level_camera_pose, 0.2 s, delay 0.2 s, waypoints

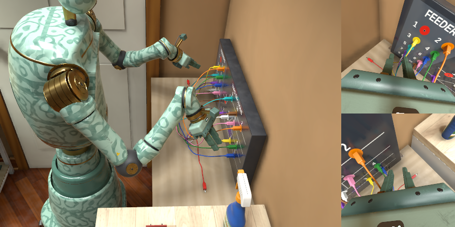R 199 845 808, 58 77 -28, -42 -1 -91, 25. L 151 830 1302, 73 58 36, 49 -8 -87, 24. Base. Camera 1026, 3 66 75, 100 -4 0
R550711452558577472458499409025 L538707576573558536549492413024 B500500500

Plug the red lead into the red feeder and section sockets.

R546727444541575448424497435027 L534724592549564559581490443027
